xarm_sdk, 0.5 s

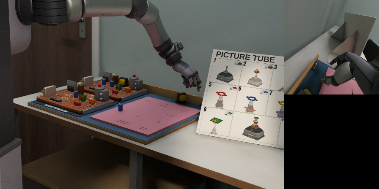R 567 -472 100, 32 -17 -93, -48 -88 0, 27, tips 12 12 105, 13 67 105, 5 37 62, -9 34 55. Base. Camera -1056 -799 550, 91 30 -28, 32 -95 3
arm.set_servo_cartesian([567.0, -472.4, 99.6, -180.0, -21.1, -28.5])
arm.set_gripper_position(283)
arm.move_thumb(12.4, 12.3, 104.7)
arm.move_index(12.6, 66.8, 105.1)
arm.move_middle(5.4, 36.6, 62.2)
arm.move_ring(-8.8, 33.6, 55.3)
base.move(0.0, 0.0, 0.0)

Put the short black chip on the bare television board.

arm.set_servo_cartesian([593.5, -514.8, 47.8, -179.8, -25.0, -16.0])
arm.set_gripper_position(284)
arm.move_thumb(12.5, 12.1, 104.7)
arm.move_middle(5.3, 36.8, 61.5)
arm.move_ring(-8.8, 33.6, 55.4)
base.move(0.1, 0.2, 0.0)
